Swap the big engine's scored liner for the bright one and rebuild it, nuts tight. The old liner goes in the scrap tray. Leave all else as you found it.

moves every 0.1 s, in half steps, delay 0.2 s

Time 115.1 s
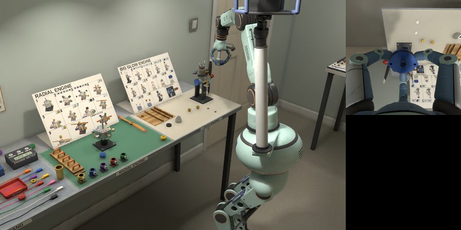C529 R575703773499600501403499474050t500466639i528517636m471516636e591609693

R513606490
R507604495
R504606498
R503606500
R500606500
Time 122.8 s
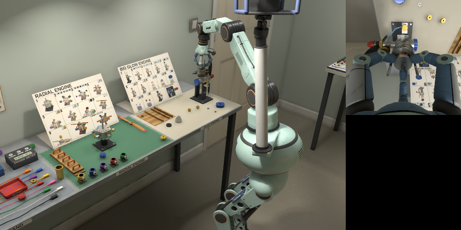C529 R548713796500600500403500474033t500475632i521512632m479512632e578630716

R500492500
R500488500
R500484500
R500476500
R500470500
R501464498
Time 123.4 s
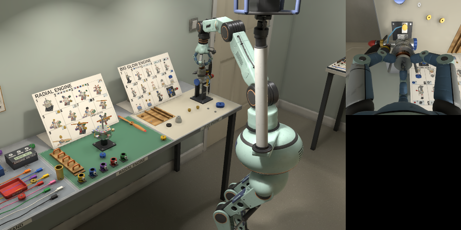C529 R548710796500600500403500474033t500475632i521512632m479512632e578630715

R501458496
R501442480
R502432460
R504450427
R504478404
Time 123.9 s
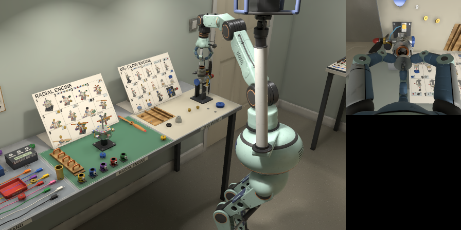C529 R548697793500600501403500474033t500475632i521512632m479512632e580624710

R504508396
R504534402
R504558414
R502572429
R502584439
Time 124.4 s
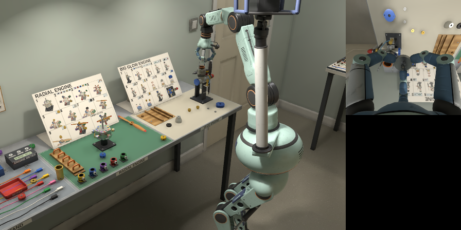C529 R549698768500600501403500474033t500475632i521512632m479512632e583609690

R501592446
R501594452
R502598454
R502598460
R501600464
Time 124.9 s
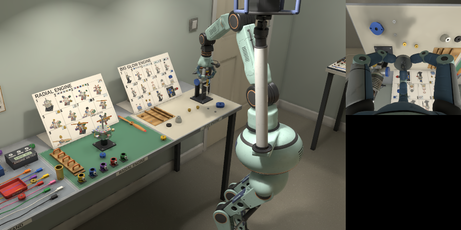C529 R550722752500600501403500474033t500475632i521512632m479512632e581609688

R502604470
R501604477
R500598484
R501594490
R498576496
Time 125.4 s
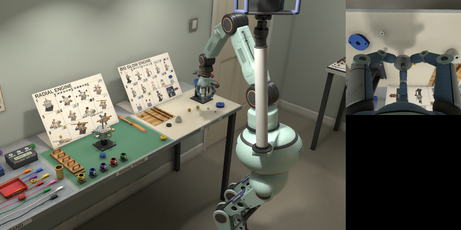C529 R550749744500600500403500474033t500475632i521512632m479512632e573618698

R500562497
R500544500m506495496
R500530500
R500518500
R500510500
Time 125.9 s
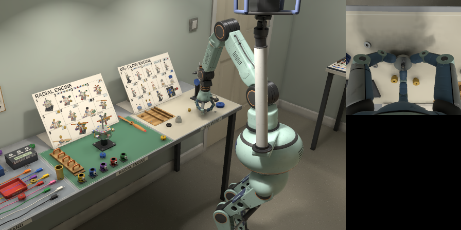C529 R550767743500600500403500474033t500475632i521512632m479511632e568627706

hold
R500504500
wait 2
Rt500502500i497498499m503498499
Rt500501500i499500500m501500500
Rt500498500i502501500m498501500
Rt500496500i504502500m497502500
Rt500496500m497502500
hold
